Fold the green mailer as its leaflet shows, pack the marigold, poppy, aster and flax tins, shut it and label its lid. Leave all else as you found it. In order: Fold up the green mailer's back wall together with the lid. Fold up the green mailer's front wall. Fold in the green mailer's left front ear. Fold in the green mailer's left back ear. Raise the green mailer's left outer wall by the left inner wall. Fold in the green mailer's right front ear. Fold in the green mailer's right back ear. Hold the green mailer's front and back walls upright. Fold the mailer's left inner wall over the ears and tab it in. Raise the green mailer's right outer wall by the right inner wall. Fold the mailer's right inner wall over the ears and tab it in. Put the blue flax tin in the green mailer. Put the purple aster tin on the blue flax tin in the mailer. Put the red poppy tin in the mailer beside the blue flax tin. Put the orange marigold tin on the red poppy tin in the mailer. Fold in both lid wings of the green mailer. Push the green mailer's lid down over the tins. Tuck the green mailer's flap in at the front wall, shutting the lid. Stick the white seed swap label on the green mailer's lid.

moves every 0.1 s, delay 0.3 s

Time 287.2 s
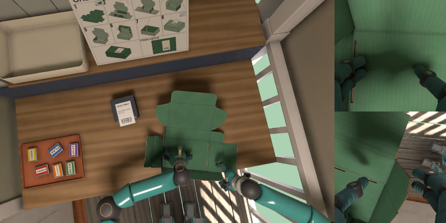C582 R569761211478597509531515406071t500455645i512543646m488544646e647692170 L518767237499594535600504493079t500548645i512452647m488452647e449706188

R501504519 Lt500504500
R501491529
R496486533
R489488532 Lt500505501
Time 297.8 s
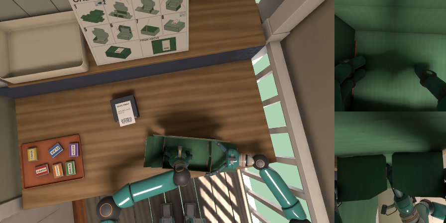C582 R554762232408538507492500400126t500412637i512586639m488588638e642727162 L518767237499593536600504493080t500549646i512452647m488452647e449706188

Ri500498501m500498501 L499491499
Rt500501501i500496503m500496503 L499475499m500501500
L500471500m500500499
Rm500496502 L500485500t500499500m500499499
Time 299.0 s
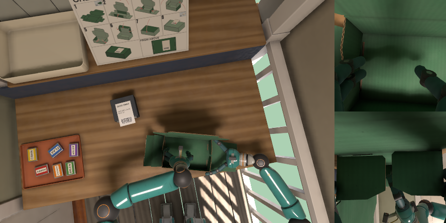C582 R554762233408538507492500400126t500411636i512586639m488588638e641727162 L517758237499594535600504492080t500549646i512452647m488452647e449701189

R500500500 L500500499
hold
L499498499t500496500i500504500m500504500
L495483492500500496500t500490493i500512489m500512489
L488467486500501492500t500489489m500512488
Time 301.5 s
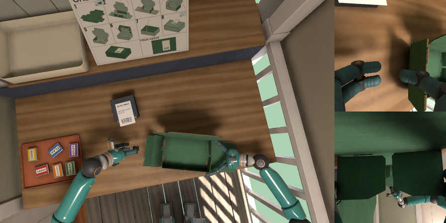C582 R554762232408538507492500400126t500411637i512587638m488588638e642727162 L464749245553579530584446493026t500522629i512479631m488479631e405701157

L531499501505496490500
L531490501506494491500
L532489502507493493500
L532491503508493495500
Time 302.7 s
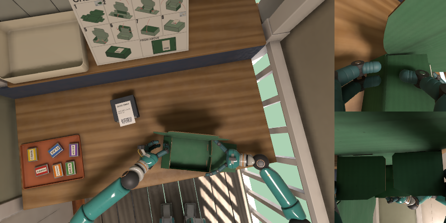C582 R554762232408538507492500400126t500411637i512587638m488588638e642727162 L500750249549556567579439493026t500522629i512479631m488479631e414718162

L502510501502499526500e519491521
L501514501502499527500
L501518501502499527500
L500526500501500526500
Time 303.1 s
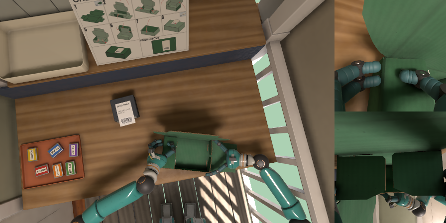C582 R554762232408538507492500400126t500410636i512587638m488588638e642727162 L502752250528563573595468491026t500522629i512479631m488479631e422718169

L498531500501500523500
L498525500501499515500
L498512500500499507500
L497504501t500499501
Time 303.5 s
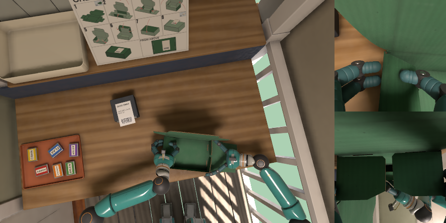C582 R554762232408538507492500400126t500410636i512587638m488588638e642727162 L503762250502566575599507491027t500523630i512478631m488479631e432719176

L497503501
Li500502499
Lt500499500i500501499m500502500
L497502501499500500500t500499499m500505500
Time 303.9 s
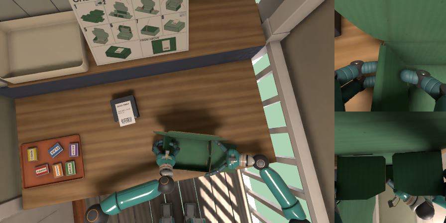C582 R554762232408538507492500400126t500410636i512587638m488588638e642727162 L503763250500566575599510491028t500523630i512478631m488479631e434720177

L496502501499500498500
L496502501499500496500t500496498i500503499m500502499
L497501500499500496500t500489495i500507497m500505497
L497500500500500496500t500485492i500511495m500509495
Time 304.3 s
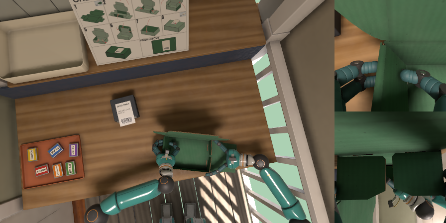C582 R554762232408538507492500400126t500411637i512587638m488588638e642727162 L502764250502567575599507491027t500524630i512479630m488482631e433720176

L497499500500500495500t500487493
L498499501499500495500t500490495i500510497m500510496
L498499501499500496500t500490496
Rm500499500 L498499500500500496500m500510496
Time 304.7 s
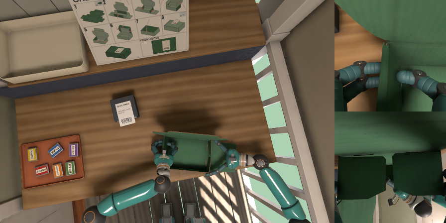C582 R554762232408538507492500400126t500411637i512587638m488588638e642727162 L501763250507567574600500491017t500517627i512483628m488484629e430720174

L498499500500500496500t500492497i500506498m500508497
Lt500491495i500507497m500509496
L500500500500500499500t500493497i500505498m500507497
hold
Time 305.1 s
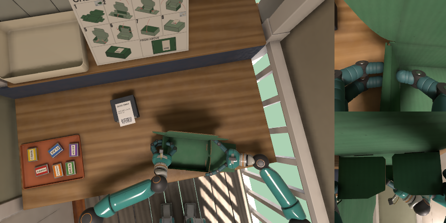C582 R554762232408538507492500400126t500411637i512587638m488588638e642727162 L501763250511567574599494491015t500517629i512485629m488484630e428720173

Lt500491496i500506497m500509496
Li500507497
hold
hold
hold
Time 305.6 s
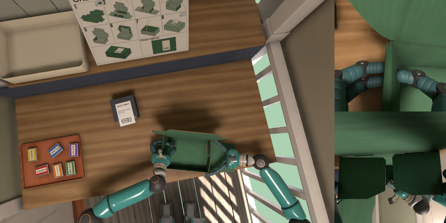C582 R554762232408538507492500400126t500411637i512587638m488588638e642727162 L501763250512567574599493491015t500516629i512485629m488484630e428720172

hold
hold
hold
L500499500
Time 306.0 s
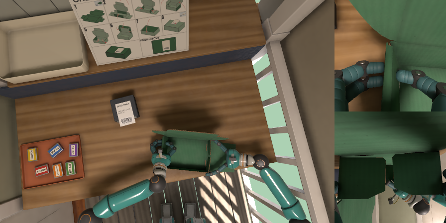C582 R554762232408538507492500400126t500411637i512587638m488588638e642727162 L501763250512567574599493491015t500516629i512485630m488484630e428720172

hold
hold
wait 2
Lt500493497i500505498m500507497
Lt500498499i500502499m500503499
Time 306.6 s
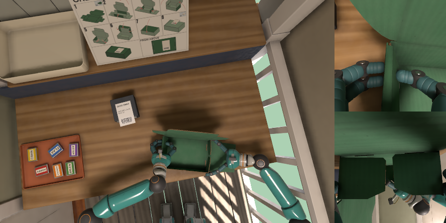C582 R554762232408538507492500400126t500411637i512587638m488588638e642727162 L501763250512567574599493491014t500516629i512485630m488484630e428720172

Lt500501500i500499500m500499500
Lt500502500i500498500m500498500
Lt500503500i500497500m500497500
hold
Lm500499499
Lt500501499
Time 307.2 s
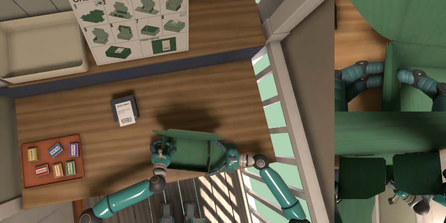C582 R554762232408538507492500400126t500411637i512587638m488588638e642727162 L501763250512567574599493491019t500519630i512483630m488482631e428720173

hold
hold
Lt500499500
hold
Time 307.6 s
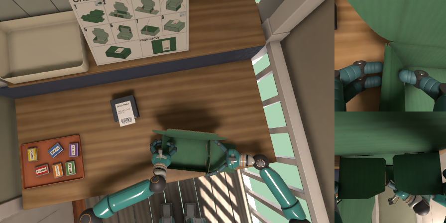C582 R554762232408538507492500400126t500411637i512587638m488588638e642727162 L501763250511567574599493491023t500521629i512482630m488481630e428720173

Lt500498500
Lt500499501i500504501m500503501
L500500500m500504501
Li500499500m500505500
L500500501t500494497i500503498m500503498
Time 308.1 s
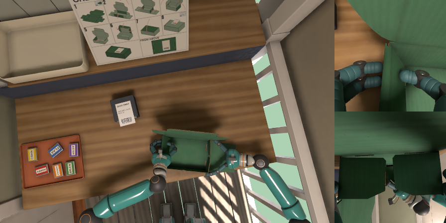C582 R554762232408538507492500400126t500411637i512587638m488588638e642727162 L501763250511567574599493491023t500521629i512482630m488481630e428720173

Lt500488494i500507496m500506496
Lt500485491i500511494m500509494
L501499500t500489494m500509495
Lt500489495i500511496m500510496
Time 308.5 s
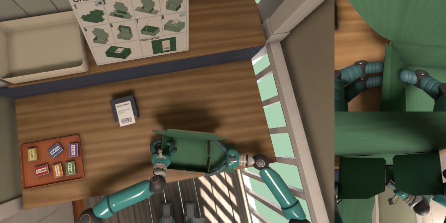C582 R554762232408538507492500400126t500411637i512587638m488588637e642727162 L501763250511567574599493491017t500518628i512485630m488484630e428720173

hold
L500499500t500488494i500511495m500511495
L500498500i500512494
hold
hold
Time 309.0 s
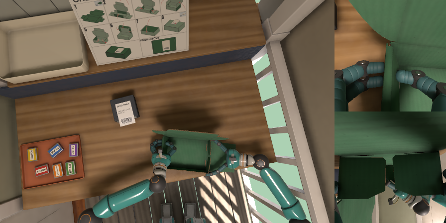C582 R554762232408538507492500400126t500411637i512587638m488588637e642727162 L501762250512567574599493491014t500516629i512486630m488485630e428720173

L500499500
hold
hold
hold
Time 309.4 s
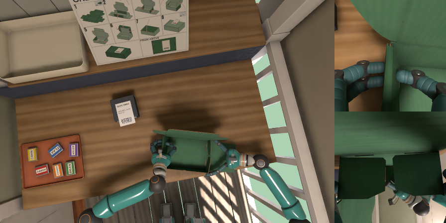C582 R554762232408538507492500400126t500411637i512587638m488588637e642727162 L501762250512567574599493491014t500516629i512486630m488485630e428720173

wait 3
L502503500496499504500t500494497i500506497m500506497
L504507500493499509500t500501500i500501500m500501500
L505510500491500511500t500502500i500499500m500499500
L504512499489500511500t500503500i500498500m500497500
L504513498489499510500t500503500i500497500m500496500
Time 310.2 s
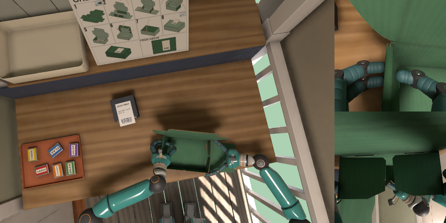C582 R554762232408538507492500400126t500411637i512587638m488589637e642727162 L501763250507571570600498492015t500517629i512485631m488484630e430718175

L504511499491499508500t500506501i500495499m500494499
L502507499495500505500t500506501i500495499m500494499
Lt500505501m500495500
Li500498499m500498500
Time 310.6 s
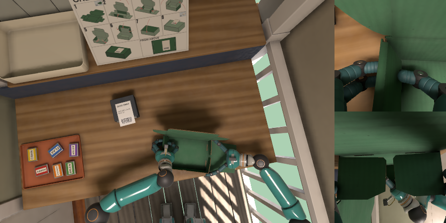C582 R554762232408538507492500400126t500411637i512587638m488589637e642727162 L502767250497580560599510492024t500520629i512480631m488480631e438716180

Lt500501500m500501500
Li500500499
Lt500498499m500500501
L499501500500500499500t500495499i500502500m500501500
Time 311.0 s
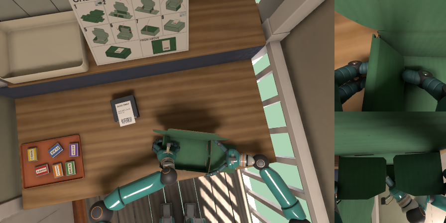C582 R554762232408538507492500400126t500411637i512587638m488589637e642727162 L503768250495581558599512491034t500526630i512475630m488475630e439716181

L499500501499500497500t500492498i500504499m500503499
L498499501499500496500t500492497i500505499m500504498
L497499501500500495500i500505498m500504498
L498499500500500495500t500495498i500506498m500505498
